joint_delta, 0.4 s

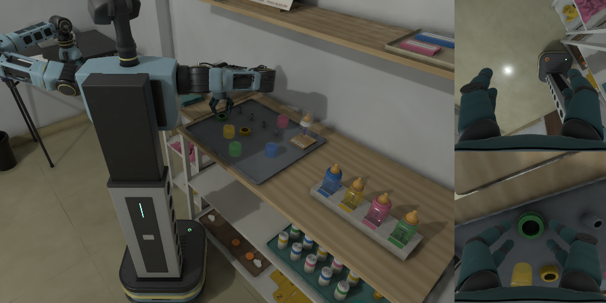R joints 63 71 -80 112 76 -79 109, 417 -307 55, 0 0 -100, 40 -92 0, 56, tips 19 -36 131, 19 36 131, -19 36 131, -19 -36 131. L joints 21 106 -3 129 -66 95 -54, 329 341 289, 0 0 -100, 0 -100 0, 112, tips 19 66 131, 19 -66 131, -19 -66 131, -19 66 131. Torso joints 723. Base. Camera -974 -339 893, 78 0 -62, 0 -100 0

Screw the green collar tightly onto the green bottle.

R497500498499498505487499t500500500i500500500m500501500r500499500 L500500500500500500500500 B500500500
